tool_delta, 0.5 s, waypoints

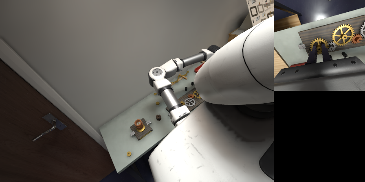R 334 667 657, 0 100 0, -86 0 -51, 17. Base. Camera 746, -18 68 71, 97 26 0

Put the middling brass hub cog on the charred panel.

R500500507500500501483 B500500500
